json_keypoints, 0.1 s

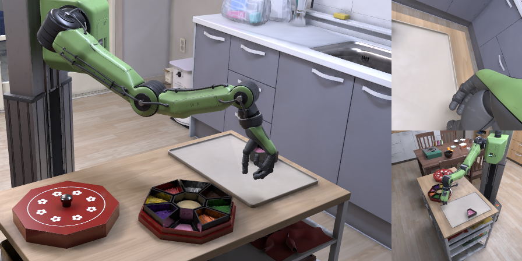R 692 -234 79, -28 -22 -94, 93 17 -32, 16, tips 15 31 124, 24 62 125, 7 63 125, -10 40 66. Base. Camera 914 -1614 788, -25 88 -39, 95 29 5
{"arm": {"points": [724.9, -207.4, 191.3, 674.8, -237.3, 84.8, 708.8, -231.2, 73.3], "thumb": [15.1, 31.0, 124.4], "index": [24.1, 62.1, 125.1], "middle": [6.7, 62.7, 125.1], "ring": [-9.9, 40.4, 65.6]}, "base": [0.0, 0.0, 0.000]}

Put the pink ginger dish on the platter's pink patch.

{"arm": {"points": [721.2, -135.2, 191.9, 679.7, -177.0, 85.7, 711.0, -162.9, 74.1], "thumb": [15.2, 30.8, 124.4], "index": [24.0, 61.4, 125.0], "middle": [6.7, 62.2, 125.1], "ring": [-9.9, 39.7, 65.2]}}
